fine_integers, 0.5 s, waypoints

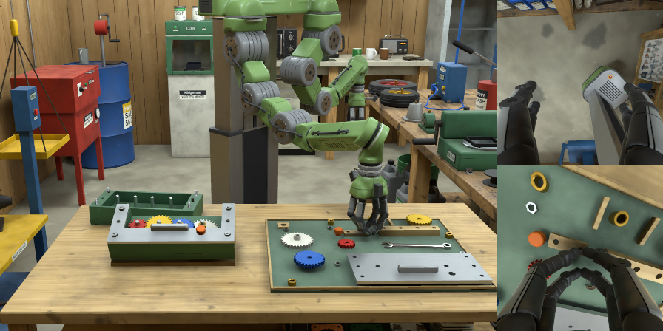R 622 -289 896, 3 -2 -100, 43 90 0, 3, tips 18 -8 147, 18 10 147, -18 7 146, -18 -5 146. L 70 468 943, 0 0 -100, 66 -76 0, 126, tips 18 74 147, 18 -74 147, -18 -74 147, -18 74 147. Base. Camera 1321 -1444 1498, -67 68 -31, 71 70 0
62235,-28875,89612,6772,30300,-118,252,1845,-806,14697,1842,1045,14719,-1842,653,14569,-1842,-458,14581,7037,46766,94329,-29419,-10978,52,12610,1843,7400,14657,1842,-7408,14653,-1842,-7408,14653,-1842,7407,14654,0,0,0

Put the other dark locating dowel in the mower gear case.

62308,-28875,91610,6773,30290,-123,0,1845,190,14259,1842,-487,14085,-1842,-498,14003,-1842,716,13993,7054,46775,94327,-29418,-10977,45,12610,1842,7402,14656,1842,-7410,14652,-1842,-7410,14653,-1842,7410,14653,-2,-1,0
